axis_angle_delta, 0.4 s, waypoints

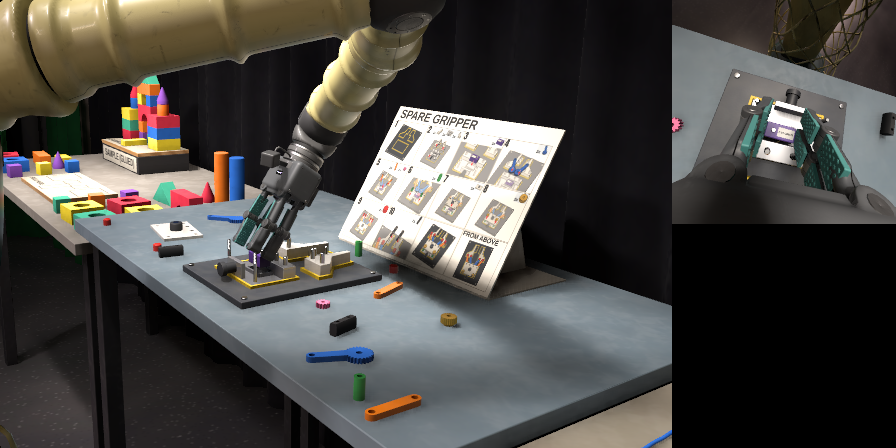R 557 -142 70, -55 6 -83, 11 99 0, 39. Base. Camera -122 -1125 408, 63 73 -25, 76 -65 2

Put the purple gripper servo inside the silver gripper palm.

position: -0.1 0.0 -0.7; rotation: -0.59 0.37 0.72 0.7; gripper: 0.0
base: 0.0 0.0 0.0
